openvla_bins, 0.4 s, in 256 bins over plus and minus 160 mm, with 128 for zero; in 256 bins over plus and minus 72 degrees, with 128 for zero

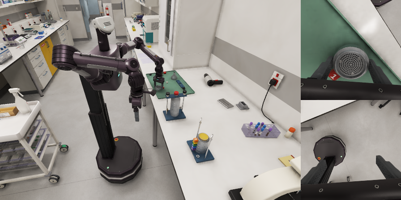R -69 71 896, 1 81 59, -6 59 -81, 110. L 87 -135 1651, 1 81 59, -83 -32 46, 76. Base. Camera 901, -1 -81 -59

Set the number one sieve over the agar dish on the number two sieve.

128 128 128 128 128 128 255 133 93 97 129 150 143 157 128 128 128
